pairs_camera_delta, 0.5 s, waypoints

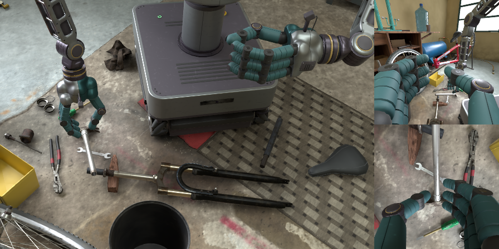R -418 4 1650, -2 80 61, -95 18 -26, 33, tips 0 -32 232, 37 29 234, 0 29 235, -37 29 235. L 139 -211 1129, -100 1 -9, -6 -76 64, 42, tips 0 37 232, 37 -34 234, 0 -33 234, -37 -34 234. Camera 1402, 7 -64 -76

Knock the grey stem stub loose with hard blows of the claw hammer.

R: position x=-4 y=-10 z=+8 rotation rx=+0.1 ry=+33.7 rz=+25.0 grip=-1 thumb thumb_x=+0 thumb_y=+0 thumb_z=+0 index index_x=+0 index_y=+0 index_z=+0 middle middle_x=+0 middle_y=+0 middle_z=+0 ring ring_x=+0 ring_y=+0 ring_z=+0 | L: position x=+0 y=+0 z=+0 rotation rx=+0.3 ry=-0.1 rz=-0.6 grip=-1 thumb thumb_x=+0 thumb_y=+0 thumb_z=+0 index index_x=+0 index_y=+1 index_z=+1 middle middle_x=+0 middle_y=+1 middle_z=+1 ring ring_x=+0 ring_y=+0 ring_z=+0
